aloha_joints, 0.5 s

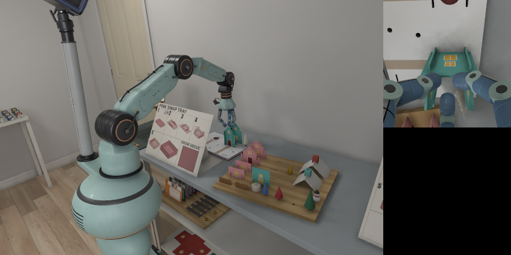R joints -5 55 57 -3 65 39, 641 49 130, -4 -4 -100, 85 -53 -1, 17, tips 0 -16 146, 14 8 146, -15 9 146. Torso joints 306. Base. Camera -400 -899 701, 59 72 -38, 74 -66 -10
[-0.090, 0.955, 0.997, -0.052, 1.139, 0.676, 0.12, 0.000, -0.016, 0.146, 0.014, 0.008, 0.146, -0.015, 0.009, 0.146, 0.306, 0.000, 0.000, 0.000]

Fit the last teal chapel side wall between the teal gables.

[0.037, 0.742, 1.305, -0.039, 1.029, 0.617, 0.12, 0.000, -0.016, 0.146, 0.014, 0.008, 0.146, -0.014, 0.009, 0.146, 0.306, 0.000, 0.000, 0.000]
